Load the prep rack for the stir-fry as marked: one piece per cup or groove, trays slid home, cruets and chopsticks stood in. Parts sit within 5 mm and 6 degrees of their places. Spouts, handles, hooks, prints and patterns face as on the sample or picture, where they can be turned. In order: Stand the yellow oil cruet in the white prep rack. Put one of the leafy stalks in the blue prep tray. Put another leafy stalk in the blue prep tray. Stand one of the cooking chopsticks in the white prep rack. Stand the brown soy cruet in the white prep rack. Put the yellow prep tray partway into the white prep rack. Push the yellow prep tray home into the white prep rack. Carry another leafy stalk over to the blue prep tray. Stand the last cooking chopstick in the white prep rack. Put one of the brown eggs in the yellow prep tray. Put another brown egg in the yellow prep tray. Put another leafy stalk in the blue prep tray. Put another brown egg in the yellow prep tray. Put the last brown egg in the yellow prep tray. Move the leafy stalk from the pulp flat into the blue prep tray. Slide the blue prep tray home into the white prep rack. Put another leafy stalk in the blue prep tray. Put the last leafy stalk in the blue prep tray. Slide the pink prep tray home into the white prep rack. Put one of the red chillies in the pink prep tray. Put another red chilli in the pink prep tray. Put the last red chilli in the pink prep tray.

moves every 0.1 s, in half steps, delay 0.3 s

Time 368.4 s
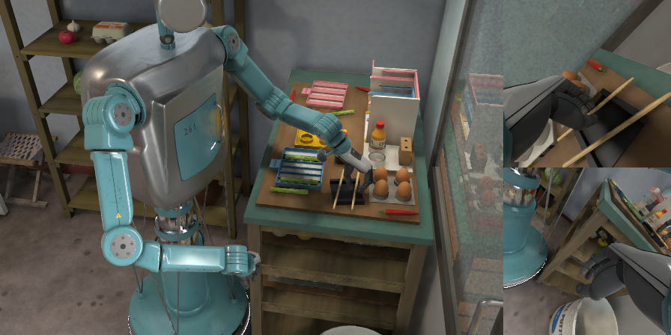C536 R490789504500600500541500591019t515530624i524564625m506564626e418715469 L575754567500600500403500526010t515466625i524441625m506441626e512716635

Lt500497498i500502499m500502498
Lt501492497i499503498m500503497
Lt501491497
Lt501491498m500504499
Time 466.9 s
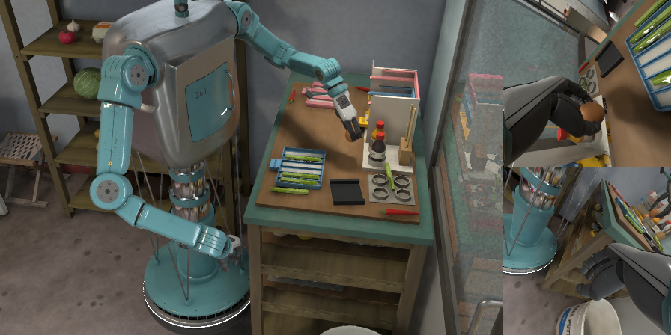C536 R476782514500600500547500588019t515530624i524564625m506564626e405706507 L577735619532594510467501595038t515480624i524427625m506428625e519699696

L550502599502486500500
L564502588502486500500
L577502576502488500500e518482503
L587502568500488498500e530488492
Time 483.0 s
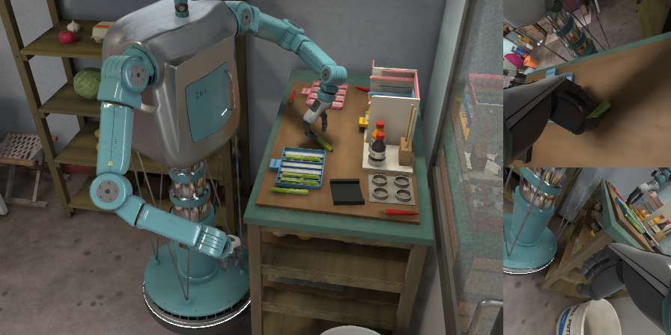C536 R476782514500600500547500588019t515530624i524564625m506564626e405706507 L553750642529595515584467542025t515473624i524433626m506433625e528683702

L498524500
L500514500
L500504500
Lt500498500i500503500m500502500
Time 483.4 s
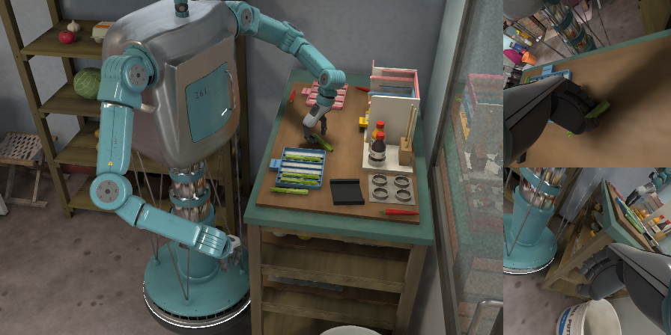C536 R476782514500600500547500588019t515530624i524564625m506564626e405706507 L553754642530594517583466544025t515473624i524433626m506433625e527686701

Lt500496500i500505500m500504500
L502502500i500505500m500504500
Lt500497500i500505500m500504500
Lt500497500i500505500m500505500
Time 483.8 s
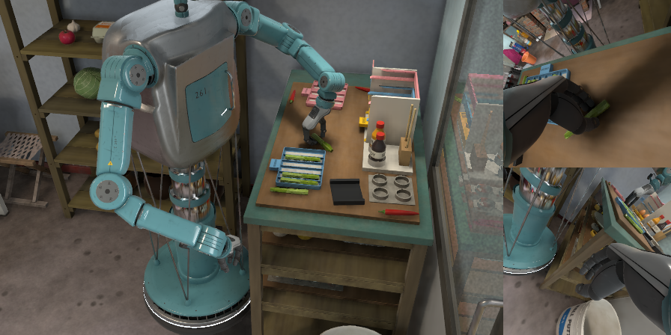C536 R476782514500600500547500588019t515530624i524564625m506564626e405706507 L552756642530594517583466544022t515472624i524435625m506434625e527686701

Li500506500
Lt500502500i500500499m500505500
Li500499499m500505500
Lm500502500
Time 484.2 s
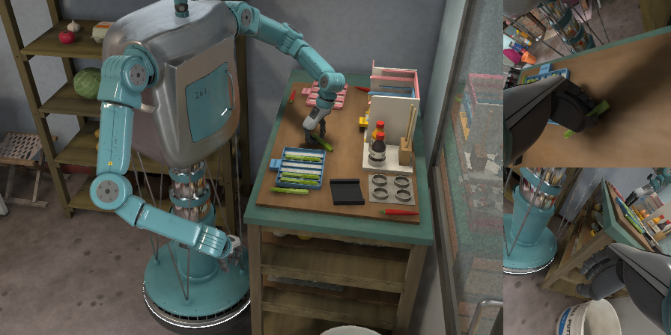C536 R476782514500600500547500588019t515530624i524564625m506564626e405706507 L553756642530594517583466544014t515469624i524441626m506439625e527686701

Lt500494499i500504500m500500499
Lt501489498i499507499m500501499
Lt500491498m500502498
Lm500503498
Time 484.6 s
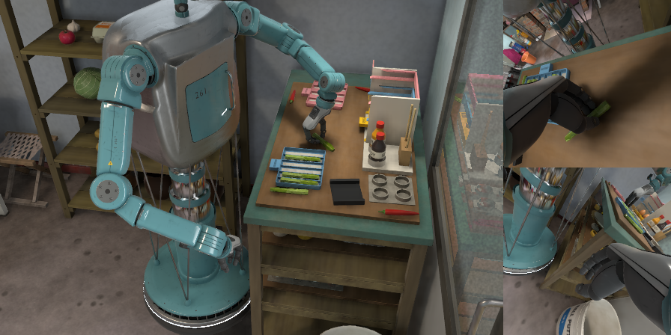C536 R476782514500600500547500588019t515530624i524564625m506564626e405706507 L553756642530594517583466544015t515471624i524440625m506443626e527686701

L500502500m500503498
L500504500
hold
hold
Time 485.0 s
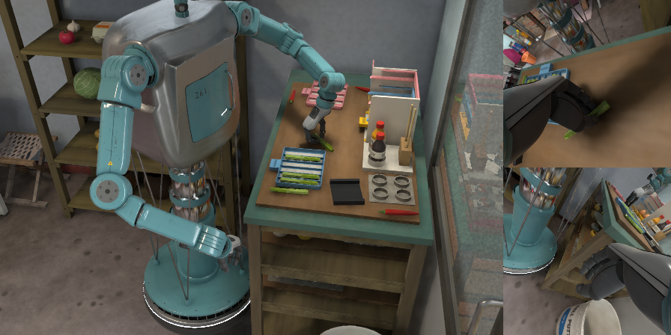C536 R476782514500600500547500588019t515530624i524564625m506564626e405706507 L553756642530594517583466544010t515468624i524443625m507443624e527686701

hold
L500484500498496502500
L498466498497488506500
L492456490491474513500
L482456478486462520500t502493499m499502500
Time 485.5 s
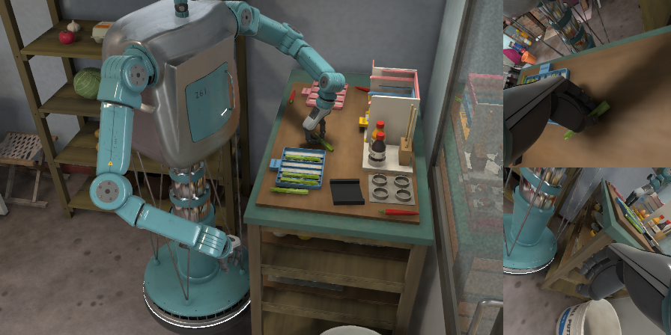C536 R476782514500600500547500588019t515530624i524564625m506564626e405706507 L553756642530594516583466545010t515468624i524444625m507443624e527687701

L472468468482456521500e485498515
L463480460480454520500
L457490457478454520500t502492498i499506498m500503499
L456496455476454518500
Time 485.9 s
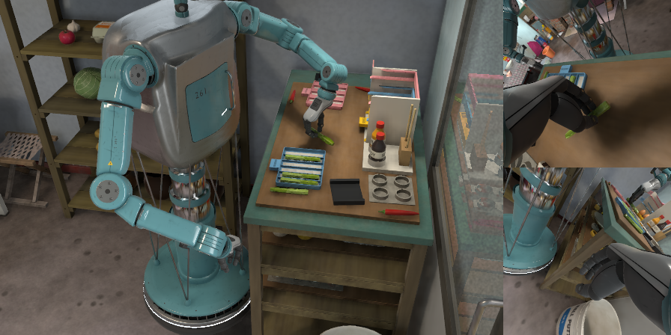C536 R476782514500600500547500588019t515530624i524564625m506564626e405706507 L549747638517598514574478564010t515468624i524444625m506443625e527683704

L456502457475454513500
L457504459475454511500
L467516471476458510500
L481528484478464506500
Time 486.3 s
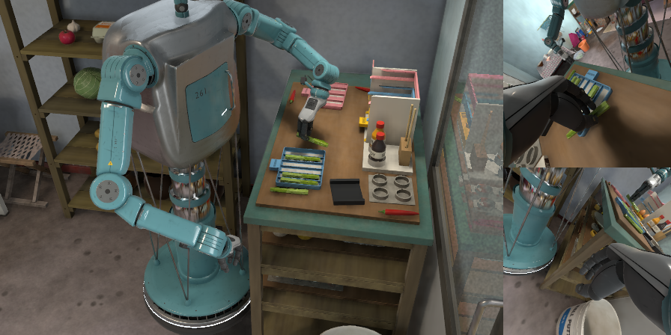C536 R476782514500600500547500588019t515530624i524564625m506564626e405706507 L540745628500600500548500588009t515468624i524444625m506443625e521684708

L491532494485478503500
L496528499494490501500
L500518500498496500500
hold
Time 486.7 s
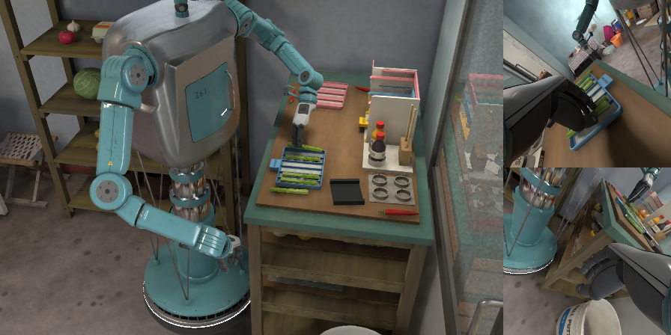C536 R476782514500600500547500588019t515530624i524564625m506564626e405706507 L533749622496599483521517596009t515468624i524444625m506443625e510687713

Lt502494499i499505499m500502500
hold
hold
hold
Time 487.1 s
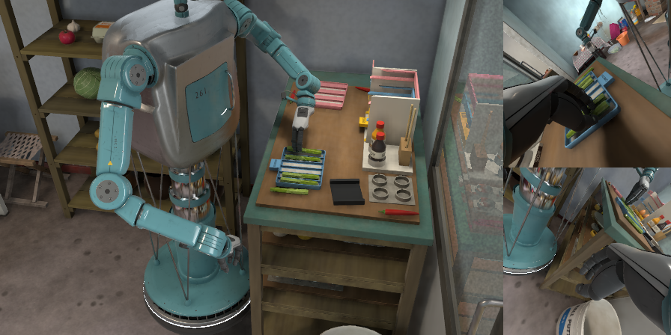C536 R476782514500600500547500588019t515530624i524564625m506564626e405706507 L533752622497598481517519597009t515467624i524444625m506443625e507689713

L498504500496502501500
L500506502491502502500
L499506504487502504500
L497508504483500503500
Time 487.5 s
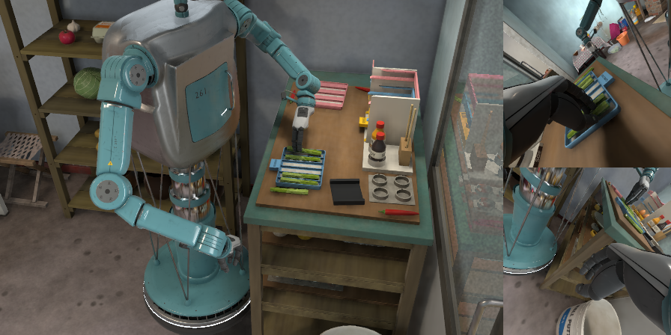C536 R476782514500600500547500588019t515530624i524564625m506564626e405706507 L533752622497598481518519597009t515467624i524443626m506443626e507689713

L498510502485500501500
L500508502489500502500t501496499i499505498m500502499
Lt500499500i499502500m500501500
Lt500502500i499500500m500499500
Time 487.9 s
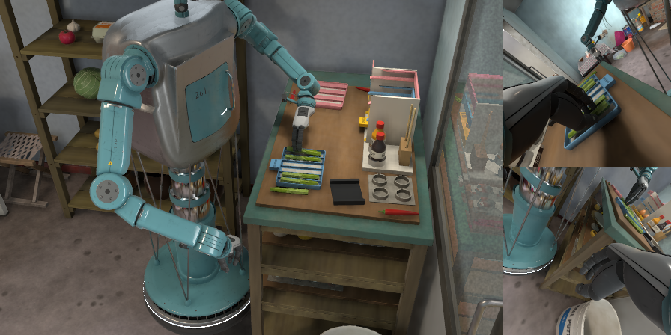C536 R476782514500600500547500588019t515530624i524564625m506564626e405706507 L533752622495596471517530594008t516466624i524443626m506443626e504690713

Lt500503500i500499500
Lt500504500i500499499m500498499
Lt500505500i500499499m500498499
Lt500509501i500494499m500493500
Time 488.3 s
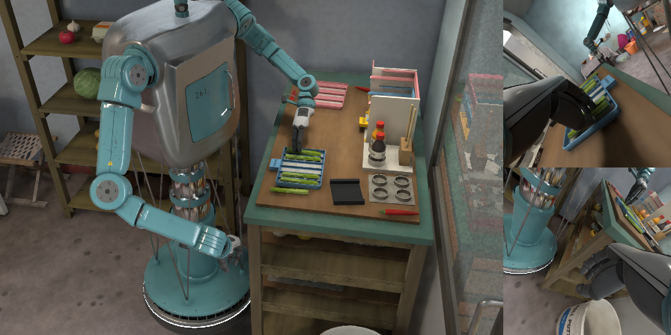C536 R476782514500600500547500588019t515530624i524564625m506564626e405706507 L533752622494594468517533593010t516466624i524441627m507442626e502692712

Lt500510501i500492499m500494500
Lt499511501i499494499
Lt499511501i499498500m500499500
L500502502t499511501i500501500
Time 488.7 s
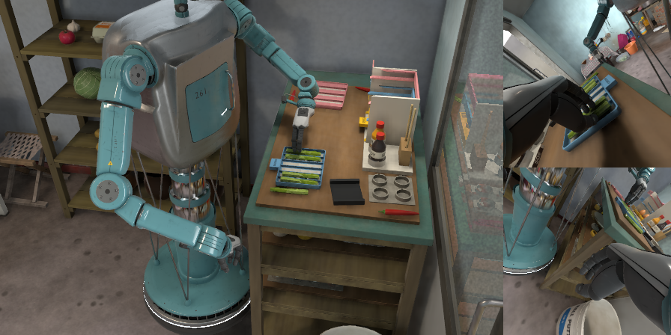C536 R476782514500600500547500588019t515530624i524564625m506564626e405706507 L533752622494594468517533593015t516467623i524438626m507437626e502692712

L500494502t499510502
L500486502500502500500t499510502i500501500
L500482500t500506501
L498482500t500499500
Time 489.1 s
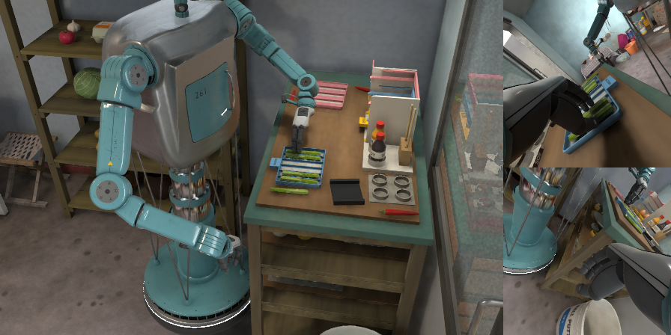C536 R476782514500600500547500588019t515530624i524564625m506564626e405706507 L533752622494594468517533593024t515473623i524434625m507435626e502692713

L498488500t501493500
Lt501491500
hold
Lt500496499
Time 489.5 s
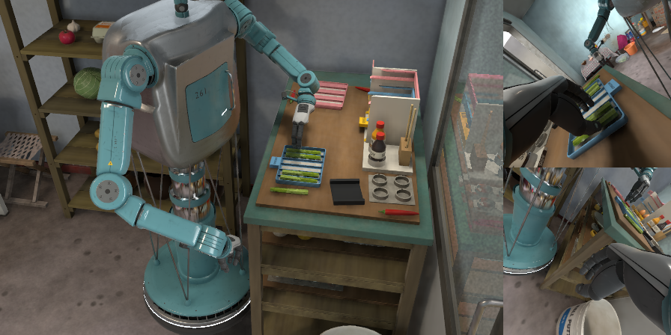C536 R476782514500600500547500588019t515530624i524564625m506564626e405706507 L533748622494595468517533593030t515480625i524435625m507435626e503690714

hold
hold
L502500498504500499500t500496500i500505500m500506500
L504502499509500498500
L506504499517502497500i500505500m500506500
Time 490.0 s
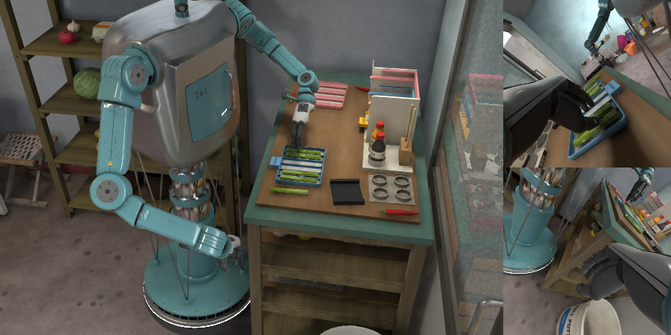C536 R476782514500600500547500588019t515530624i524564625m506564626e405706507 L533748622494594468517533593022t516471624i524435625m507435626e503690714

L511506498523502496500t500496500i500504500
L513506494530502494500t500497499i500502499m500502499
L513506494534502494500t499499500i500502500
L513508498527500495500t500499500i500501500
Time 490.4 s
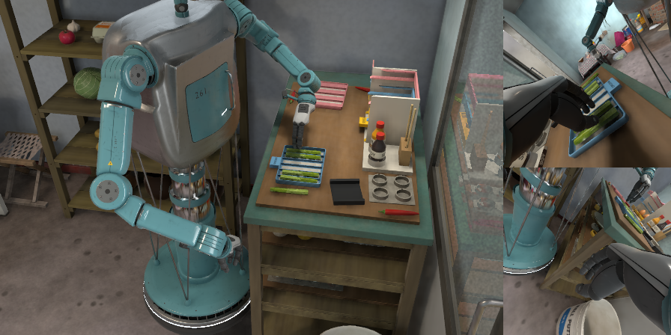C536 R476782514500600500547500588019t515530624i524564625m506564626e405706507 L534749622495597474518526595013t516468624i524439625m507440626e506688714

L508512500517500495500t500498500i500502500m500501500
L504516499509500498500t500499500i501500500m500499500
L502518498i500499500
L500512500i500499500
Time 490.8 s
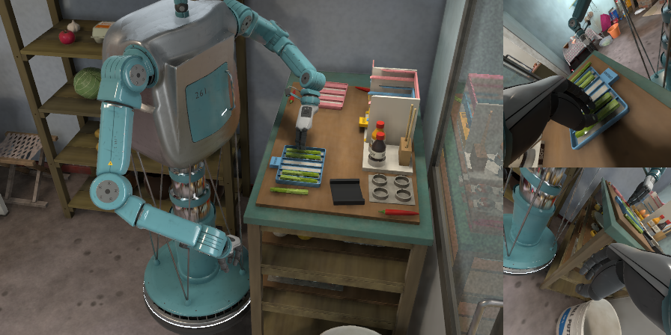C536 R476782514500600500547500588019t515530624i524564625m506564626e405706507 L537750622499600496520504598009t515466624i524442625m507442625e515687710

hold
hold
Lt500498500i500502500m500499500
Lt500496500i500504500
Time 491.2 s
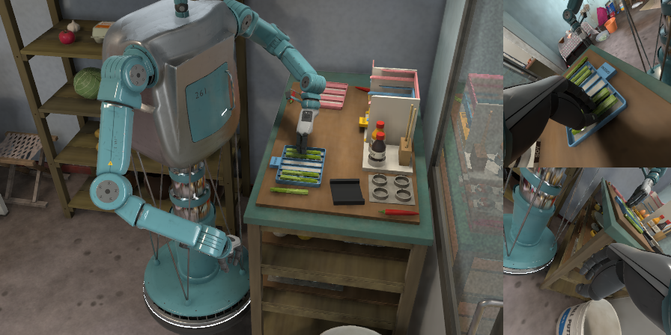C536 R476782514500600500547500588019t515530624i524564625m506564626e405706507 L537753622500600500520500598008t515465624i524442625m507442625e515690708

Lt500498500i500504500
Lt500499500i499500500
Lt500497499i499501499m500501500
hold
Lt500496499i500502499m500502500
hold
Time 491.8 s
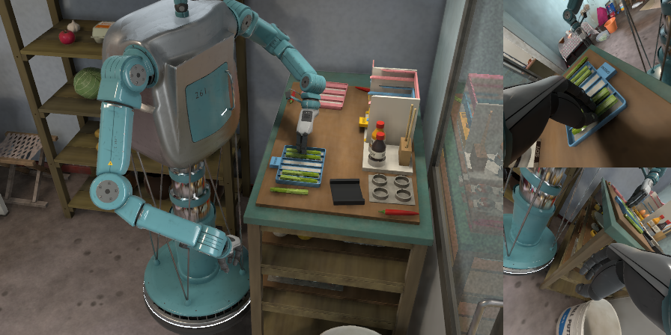C536 R476782514500600500547500588019t515530624i524564625m506564626e405706507 L537753622500600500520500598007t515463624i524443626m507440625e515690708

hold
L500500502
L501500504m500502499
L503502507
L503502507
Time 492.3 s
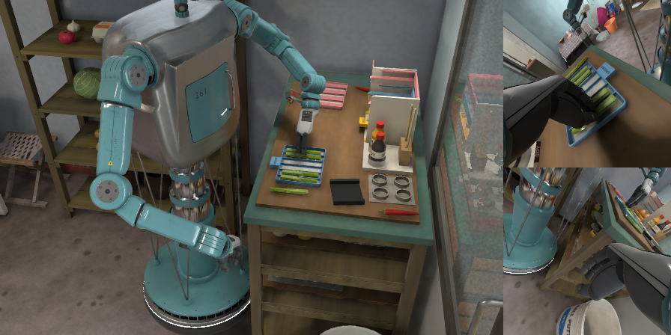C536 R476782514500600500547500588019t515530624i524564625m506564626e405706507 L537753622500600500520500598005t515462624i524444625m507441625e515690708

hold
Lt500499500i500501500
Lm500501500
L500502500t500501500i500499500m500499500
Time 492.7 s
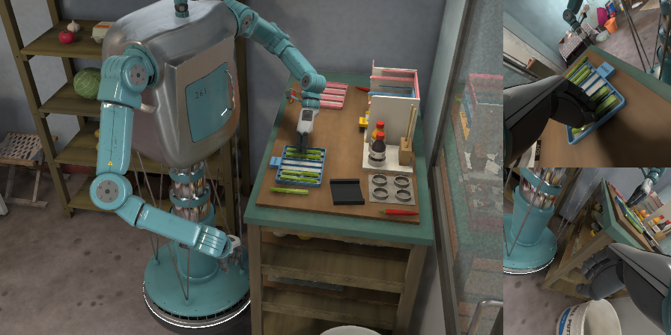C536 R476782514500600500547500588019t515530624i524564625m506564626e405706507 L538753623500600500520500598004t515462624i524444625m507442625e515689709

Lt500501500i500498500m500498500
Lt500502500
Li500498500m500498500
L500498500m500501500
L498476498m500501500
L498456489t500501500
L495456462t500502500i500499500m500499500
L493468433
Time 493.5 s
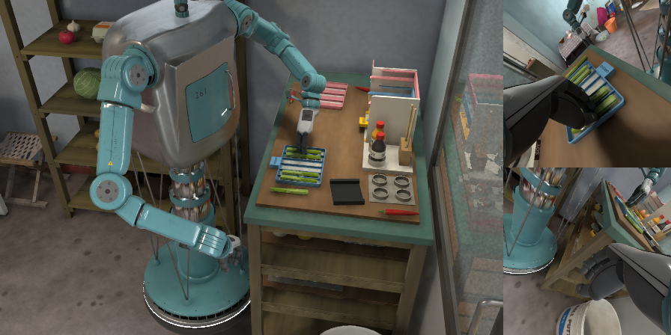C536 R476782514500600500547500588019t515530624i524564625m506564626e405706507 L538753624500600500520500598007t515463624i524442625m507440625e515689709

L490480406t500502500
L487486389
L486494393
L489504412
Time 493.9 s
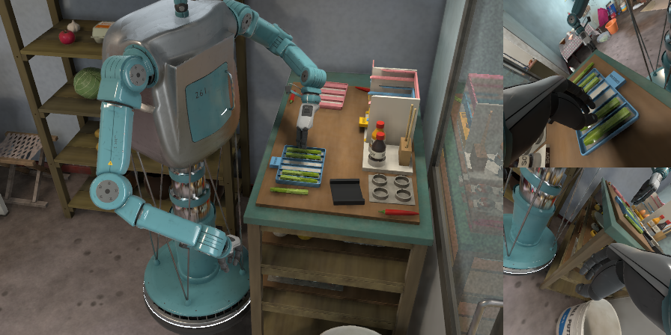C536 R476782514500600500547500588019t515530624i524564625m506564626e405706507 L537745616500600500520500598009t515465624i524441625m507440625e518691705

L492522446
L496536477i500499500
L499528494
hold
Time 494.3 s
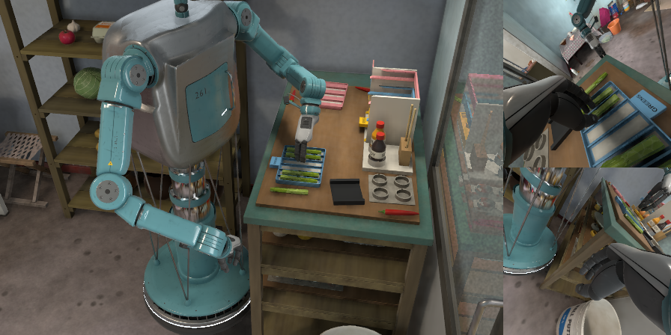C536 R476782514500600500547500588019t515530624i524564625m506564626e405706507 L534744594500600500520500598011t515466624i524441625m507440625e522704685

hold
hold
L493512503
L487522504
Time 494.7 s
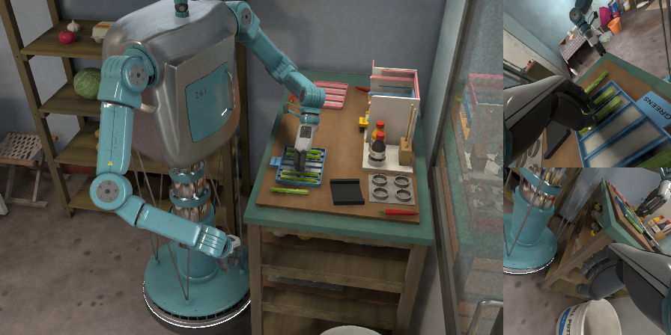C536 R476782514500600500547500588019t515530624i524564625m506564626e405706507 L533749591500600500520500598011t515466624i524440625m507440625e521706682

L489524502
L496520501
L498512502
hold
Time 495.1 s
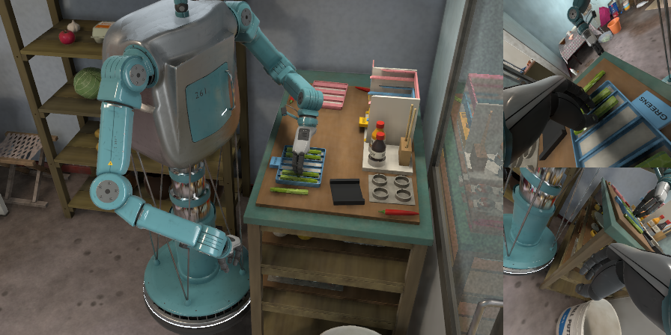C536 R476782514500600500547500588019t515530624i524564625m506564626e405706507 L532752591500600500520500598011t515466624i524440625m507440625e519707682

Li500500501m500500501
Lt500498501i500501501m500502501
Lt500496500i500504500m500499500
Lt500495500i500500499
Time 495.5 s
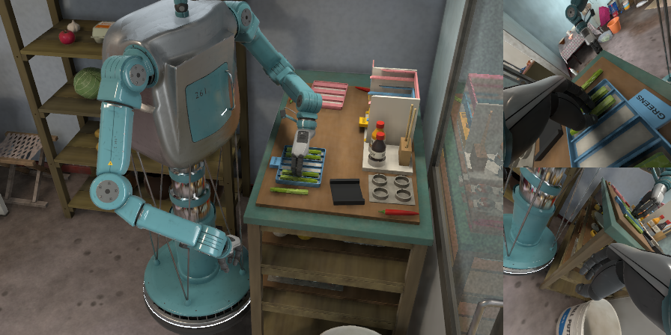C536 R476782514500600500547500588019t515530624i524564625m506564626e405706507 L531754591500600500520500598011t515466624i524440625m507440625e518707683

Lt501496498i500502499m499502499
hold
Li499504500m500504500
Lt500497499
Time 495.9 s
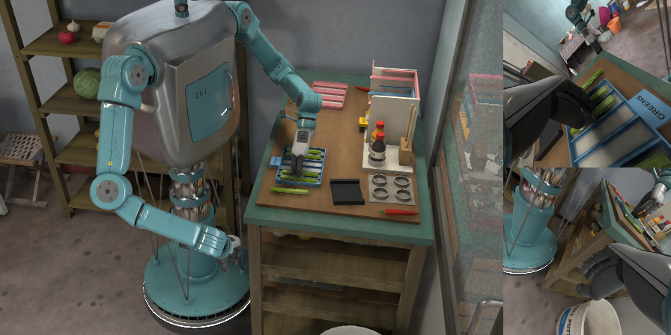C536 R476782514500600500547500588019t515530624i524564625m506564626e405706507 L531754591500600500520500598009t515464625i524440625m507439625e518707683

hold
Li500501499m500501499
hold
L500502500
L498502500
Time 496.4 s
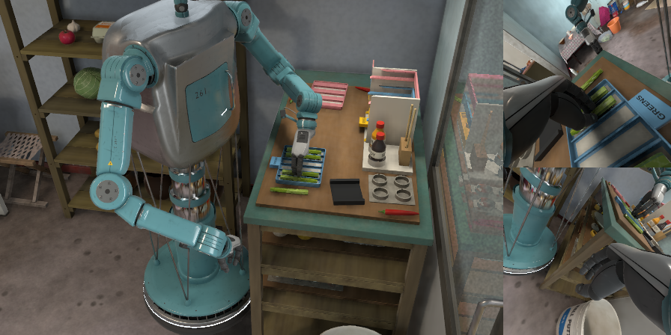C536 R476782514500600500547500588019t515530624i524564625m506564626e405706507 L531754591500600500520500598007t515464624i523442625m507441625e518707683

L496502499
hold
L498504500
Lt500498500i500501500
Lt500499500
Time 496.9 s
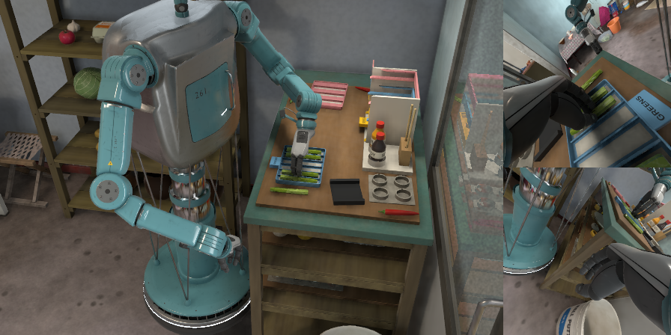C536 R476782514500600500547500588019t515530624i524564625m506564626e405706507 L531754591500600500520500598007t515464624i524442625m507441625e518708683

Lt500501500i500499500m500499500
Li500498500m500498500
Lt500502500
hold
R496500501 L500498500i500499500m500499500
R479500514 L500482500i500499500
R455500530 L501460496
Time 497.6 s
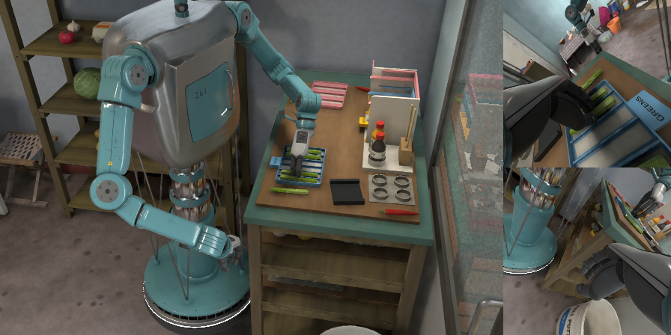C536 R476782514500600500547500588019t515530624i524564625m506564626e405706507 L531754591500600500520500598010t515465624i524440625m507440625e518708683

R430500545 L502436482500496500500t500501500e514500482
R418500555 L503424466500492500500t500504500i500497500m500497500
R427500549 L507424444500492500500t500509500i500491500m500492500
R448500535 L508428426500492500500t501514500i500486500m500486500
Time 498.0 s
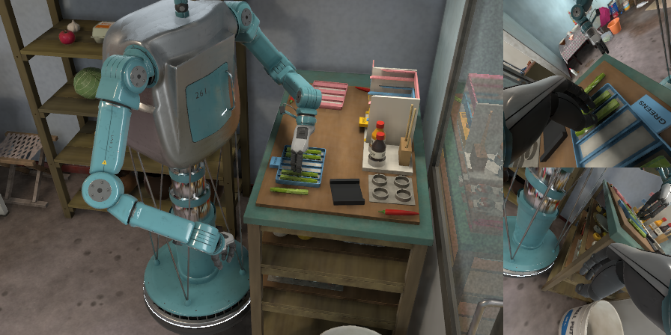C536 R470782518500600500547500588019t515530624i524564625m506564626e400705507 L531748591500600500519500598012t515466624i524440625m507439625e519707683

R474500517 L508430418500492500500t501518500i500483500m500483500
L508430420500492500500t500517500i500484500m500484500
L507432424500492500500t500512500
R500500500 L507436432500494500500
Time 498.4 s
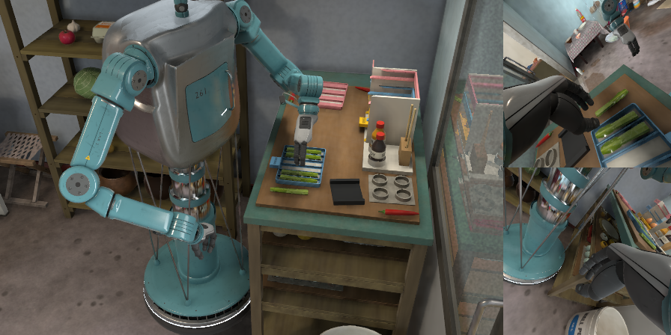C536 R456782528500600500547500588019t515530624i524564625m506564626e386701509 L532732577500600500513500599032t515476624i524429625m507429625e525708670

L504450448500496500500
L502466468498496500500
L501482486
hold
